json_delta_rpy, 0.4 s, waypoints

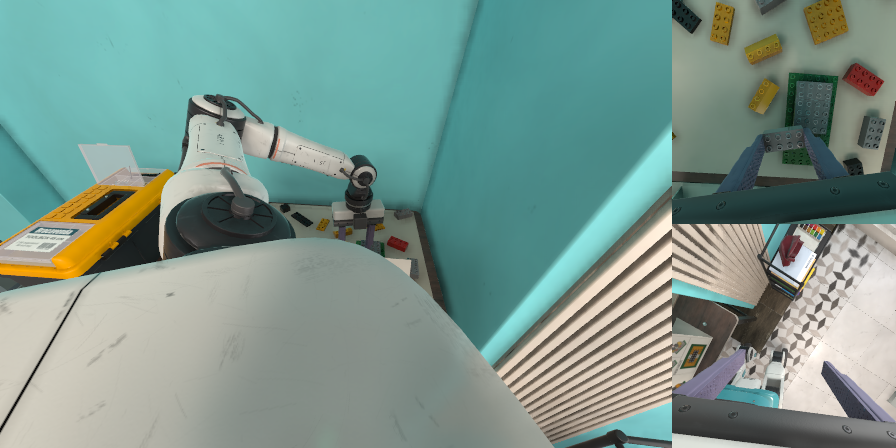R 343 -144 419, 0 0 -100, 0 -100 0, 128. L 294 555 79, 0 0 -100, 98 -18 0, 62. Base. Head 73 40. Camera 94 82 608, 22 74 -64, 96 -29 0

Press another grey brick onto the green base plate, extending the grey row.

{"right": {"position": {"x": 0.1, "y": -0.1, "z": -0.1}}, "left": {"position": {"x": 38.1, "y": -38.1, "z": -29.4}, "rotation": {"roll": 0.0, "pitch": -0.3, "yaw": -12.2}, "grip": 0.41}, "base": {"forward": -0.1, "left": 0.0, "turn_left": 0.0}}
